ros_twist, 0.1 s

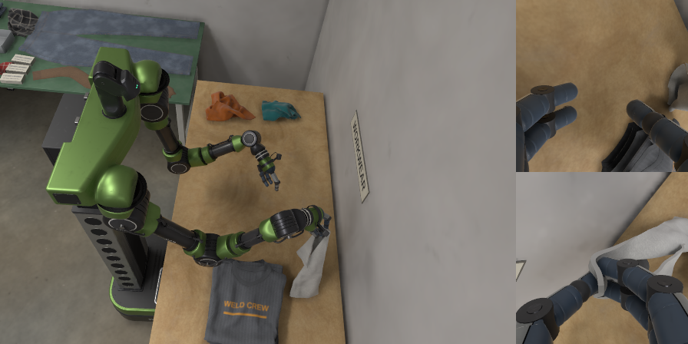R 735 -166 1216, 57 9 -81, -60 -63 -49, 0, tips 0 -6 146, 12 4 147, -12 5 147. L 579 145 1001, 34 -33 -88, 50 -73 47, 43, tips 0 31 145, 12 -30 146, -12 -30 146. Base. Camera 377 -777 2432, 8 57 -82, 99 1 10

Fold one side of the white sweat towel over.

right_twist: {linear: {x: 0.002, y: 0.005, z: 0.000}, angular: {x: 0.00, y: 0.00, z: 0.00}}
right_gripper: {position: 0.000}
right_thumb: {thumb_x: 0.000, thumb_y: 0.000, thumb_z: 0.000}
right_index: {index_x: 0.000, index_y: 0.000, index_z: 0.000}
right_middle: {middle_x: 0.000, middle_y: 0.000, middle_z: 0.000}
left_twist: {linear: {x: 0.002, y: 0.004, z: -0.002}, angular: {x: 0.00, y: 0.00, z: 0.00}}
left_gripper: {position: 0.044}
left_thumb: {thumb_x: 0.000, thumb_y: 0.000, thumb_z: 0.000}
left_index: {index_x: 0.000, index_y: 0.000, index_z: 0.000}
left_middle: {middle_x: 0.000, middle_y: 0.000, middle_z: 0.000}
cmd_vel: {linear: {x: -0.004, y: 0.293}, angular: {z: 0.00}}
